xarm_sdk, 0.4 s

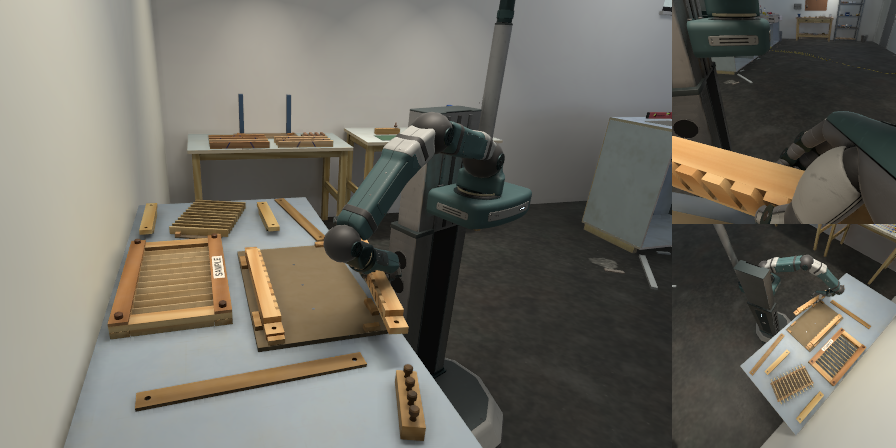R 107 -447 94, -56 32 -77, 50 87 -1, 33, tips 14 21 124, 20 69 125, 4 70 125. Base. Camera 807 -1147 617, -72 58 -37, 61 79 5
arm.set_servo_cartesian([106.7, -446.7, 94.0, -179.6, -39.9, 149.8])
arm.set_gripper_position(295)
arm.move_thumb(14.0, 21.2, 124.0)
arm.move_index(20.3, 69.1, 125.0)
arm.move_middle(3.7, 69.9, 125.0)
base.move(0.0, 0.0, 0.0)

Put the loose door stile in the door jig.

arm.set_servo_cartesian([107.4, -446.8, 94.5, -179.6, -39.9, 149.8])
arm.set_gripper_position(162)
arm.move_thumb(16.6, 47.3, 116.9)
arm.move_index(20.0, 50.7, 119.2)
arm.move_middle(4.2, 60.4, 121.8)
base.move(-79.7, -2.4, 3.7)
